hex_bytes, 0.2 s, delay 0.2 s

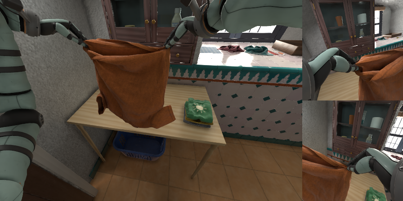R 52 88 380, -60 74 30, 16 -26 95, 0, tips 13 38 104, 18 43 106, 3 39 106. L -237 88 427, 67 74 9, -16 26 -95, 0, tips 14 -35 105, 18 -44 106, 3 -38 105. Base. Head 10 33. Camera 1389, -1 64 77, 100 2 0

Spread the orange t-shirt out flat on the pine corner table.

7A76E082883280F82BFFF8008008008008008008008008007C791C84E7CB7EF7D7FFE800800800800800800800800800800800800800800
